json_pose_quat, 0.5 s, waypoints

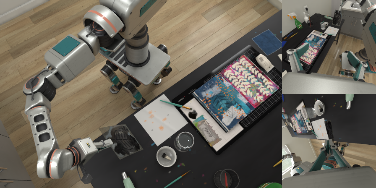R 399 -642 211, 17 59 -79, -22 -76 -61, 1. L 434 217 378, 14 -82 -56, -98 -4 -18, 144. Camera 600 -682 1106, -24 30 -92, 79 61 0
{"right": {"position": [0.399, -0.642, 0.211], "rotation": [0.320, -0.937, 0.132, -0.045], "gripper": 0.001}, "left": {"position": [0.434, 0.217, 0.378], "rotation": [0.262, 0.608, -0.640, 0.389], "gripper": 0.144}}

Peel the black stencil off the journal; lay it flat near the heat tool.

{"right": {"position": [0.375, -0.729, 0.107], "rotation": [0.314, -0.939, 0.133, -0.044], "gripper": 0.000}}
